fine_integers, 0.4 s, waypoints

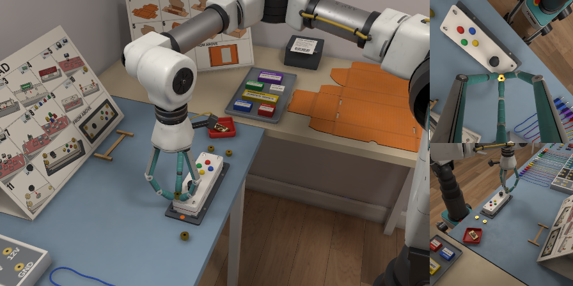R 511 43 853, 0 0 -100, -28 96 0, 13, tips 0 -13 198, 11 6 198, -10 6 198. Base. Camera 197 564 1470, 31 -72 -62, -92 -40 1
51075,4345,85254,-4474,31065,53,1259,0,-1293,19806,1143,642,19838,-1041,606,19812,0,0,0

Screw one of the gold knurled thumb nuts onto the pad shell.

51088,4424,85435,-6079,30808,65,1689,0,-1569,19801,1275,736,19832,-1314,771,19824,-8,6,0
